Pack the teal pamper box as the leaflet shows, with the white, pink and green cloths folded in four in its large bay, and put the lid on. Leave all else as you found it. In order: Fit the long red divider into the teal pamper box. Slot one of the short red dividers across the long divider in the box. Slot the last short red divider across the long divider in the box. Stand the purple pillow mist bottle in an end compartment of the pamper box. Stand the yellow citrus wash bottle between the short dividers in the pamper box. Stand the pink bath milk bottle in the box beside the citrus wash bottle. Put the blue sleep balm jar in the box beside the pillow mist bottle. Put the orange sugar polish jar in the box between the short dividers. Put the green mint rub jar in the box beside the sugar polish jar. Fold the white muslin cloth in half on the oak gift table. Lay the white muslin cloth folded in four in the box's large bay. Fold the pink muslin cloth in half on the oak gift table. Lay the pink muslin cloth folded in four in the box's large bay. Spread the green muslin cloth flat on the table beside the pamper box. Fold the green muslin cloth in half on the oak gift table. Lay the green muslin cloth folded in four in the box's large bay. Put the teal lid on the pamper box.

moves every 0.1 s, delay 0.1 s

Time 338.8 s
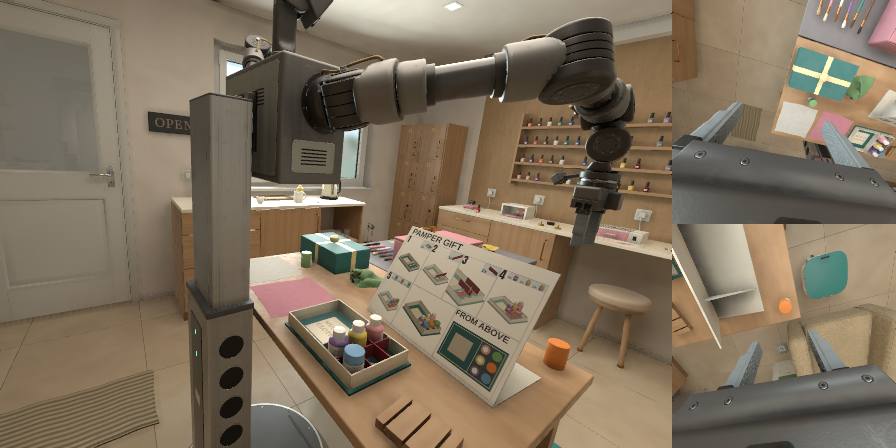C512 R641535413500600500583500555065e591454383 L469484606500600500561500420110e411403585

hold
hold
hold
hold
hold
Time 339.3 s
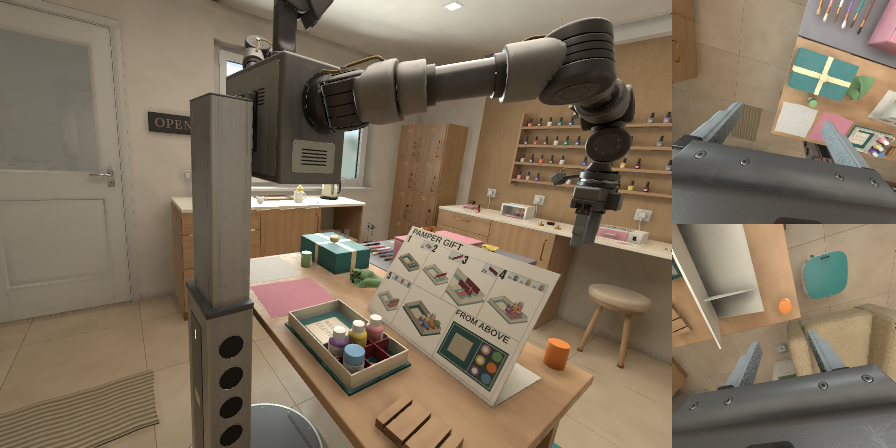C512 R641536414500600500583500555065e591454383 L470485606500600500561500420110e411403585

R499502499
R500506500
R501512501
R502517500
R501524499
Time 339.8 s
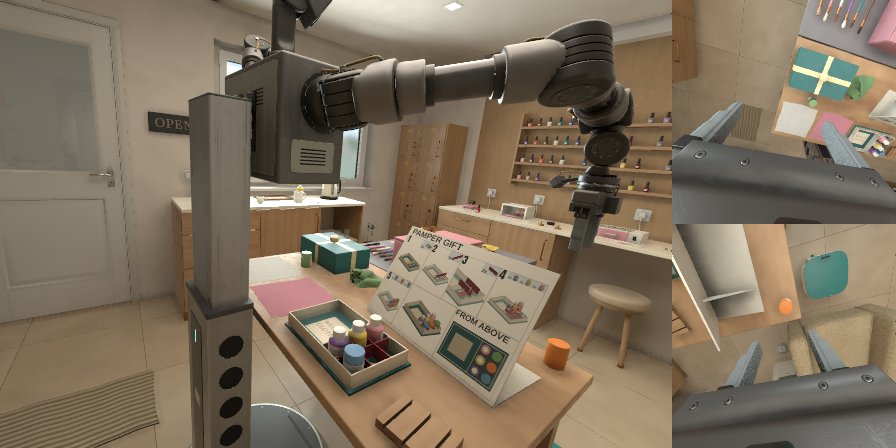C512 R641540414500600500583500555065e591456383 L470485606500600500561500420110e411403585

R501529498
R501534499
R502539499
R502544499
R502547499501500500497
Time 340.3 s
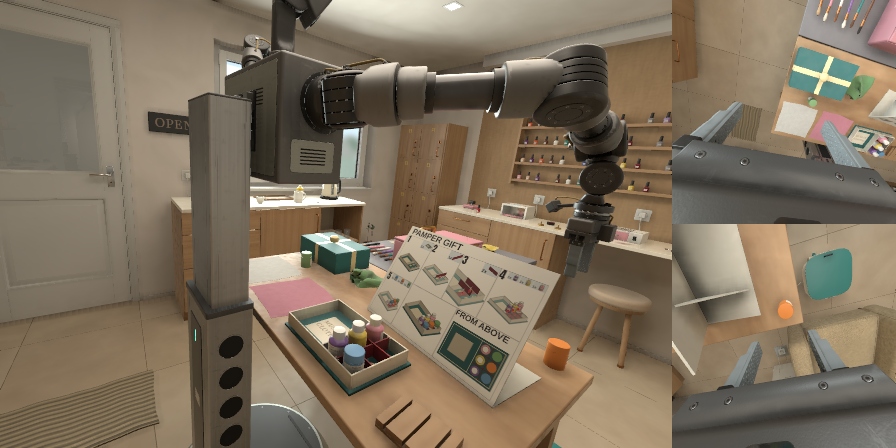C512 R642558413500600500583500555065e593465386 L469485606500600500561500420110e410403585

R502548499501500500497
R501548499
R501547499
R501546500e501525516
R500545500
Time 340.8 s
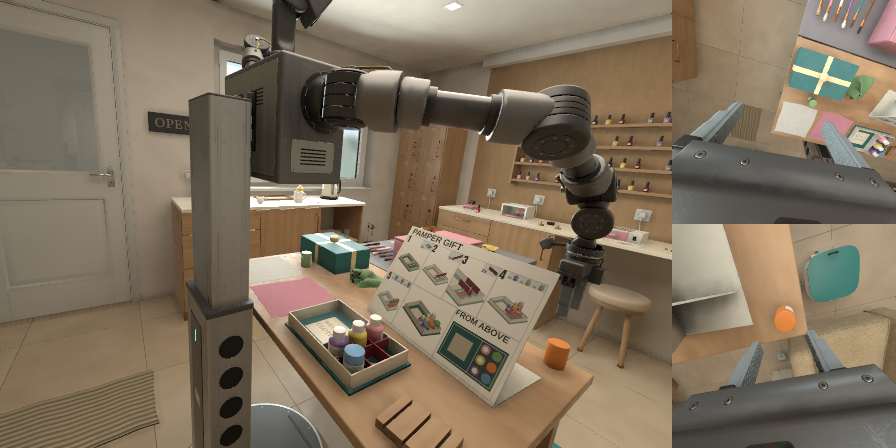C512 R643581412500600500583500555062e594479392 L469484606500600500561500420110e410403585

R500543500
R500538500
R500532500
R500526500
R500521500
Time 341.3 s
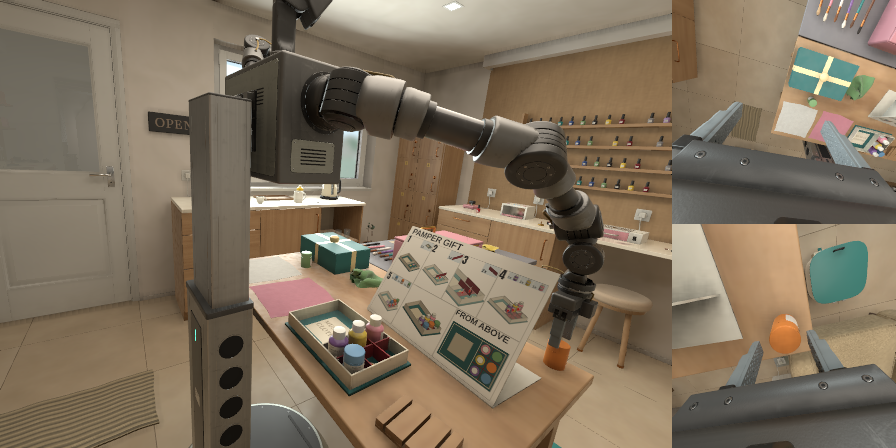C512 R643600413500600500583500555062e594492400 L470485606500600500561500420110e411403585

R500515500
R500509500
R500504500
hold
hold
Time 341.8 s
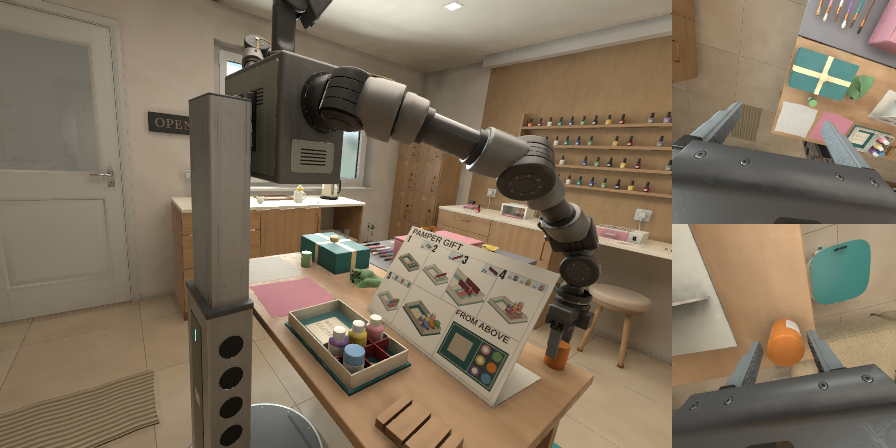C512 R643604413500600500583500555062e593496403 L469485606500600500561500420110e411403585

hold
R501500500500500500492
R502501501
hold
hold
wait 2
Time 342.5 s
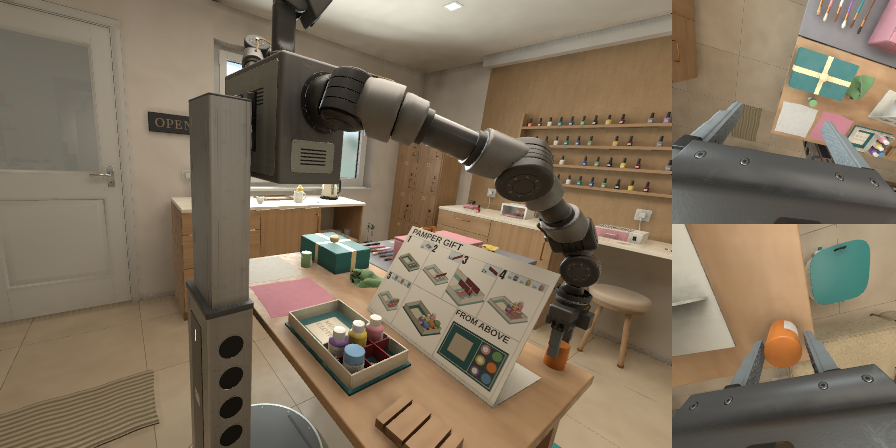C512 R643604413500600500583500555054e593497404 L469485606500600500561500420110e411403585

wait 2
R500500500500500500460
R500500500500500500460
R500500500500500500460
R500500500500500500460
R500500500500500500490
R500500500500500500490
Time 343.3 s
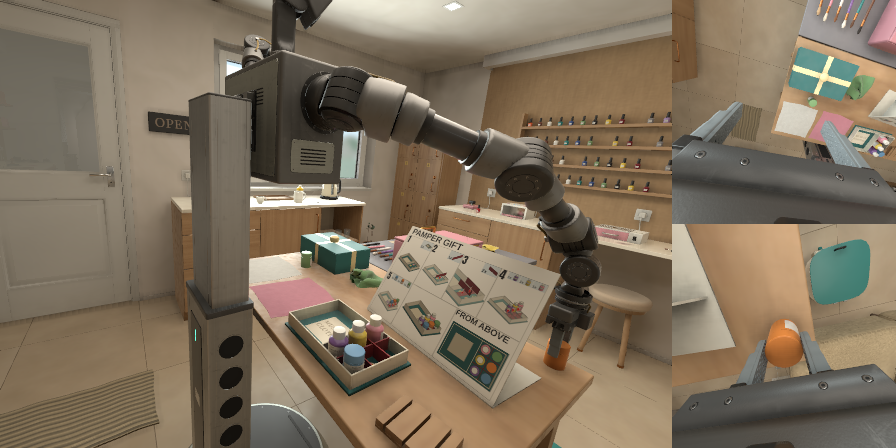C512 R643604413500600500583500555044e593497404 L469485606500600500561500420110e411403585

R500500500500500500490
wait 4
R499497501
R497493502
R495486504
R493480506
R491473508
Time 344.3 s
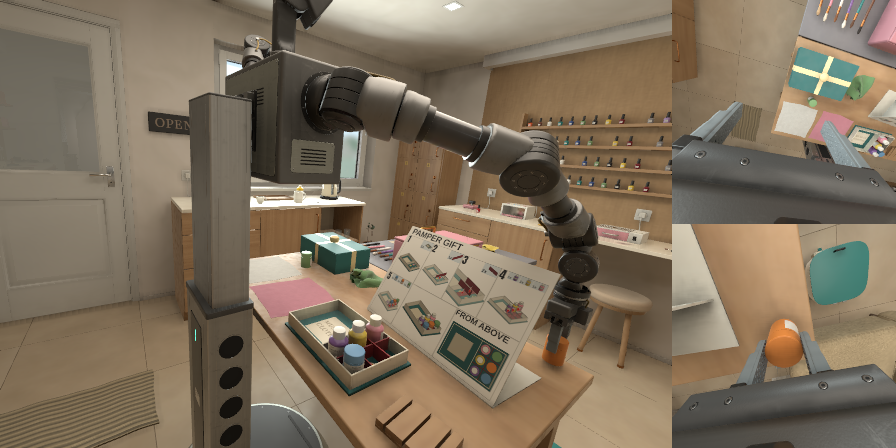C512 R642600414500600500583500555044e594492400 L470485606500600500561500420110e411403585

R489468511
R489465512
R489463512
R489461512
R490461512e499473489
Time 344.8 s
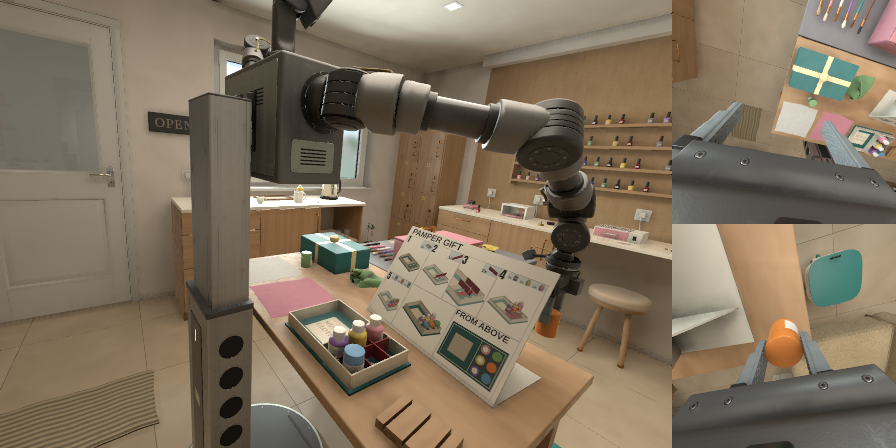C512 R637583420500600500583499555044e594479391 L470485606500600500561500420110e411403585

R491460511
R492459510
R492460509
R493460509
R493460509
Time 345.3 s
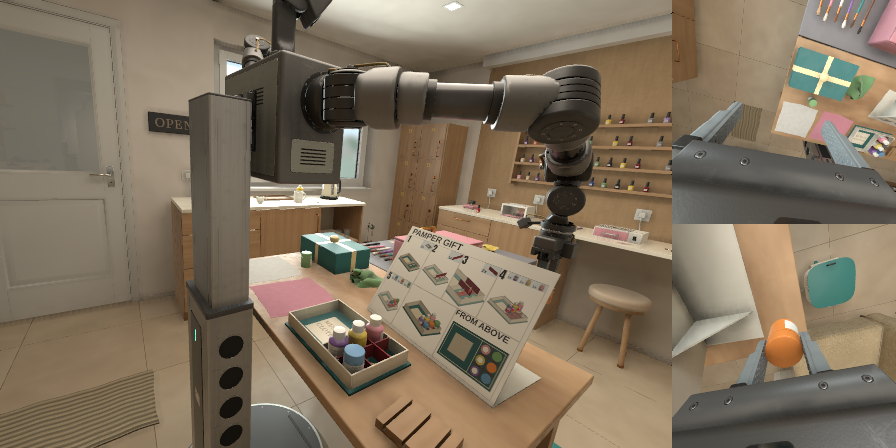C512 R633563425500600500583500555044e593467386 L469485606500600500561500420110e411403585

R493460510
R493460510
R493460510e498476501
R493461510e498472504
R493463510e497470505
